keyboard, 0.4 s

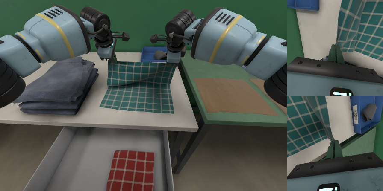R 126 264 520, 6 86 50, 12 -50 86, 2. L -146 257 550, 5 87 49, -12 50 -86, 2. Base. Head 0 42. Camera 1233, 0 67 74, 100 0 0

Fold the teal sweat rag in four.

R> d1 w7 L> w8 i1 z2
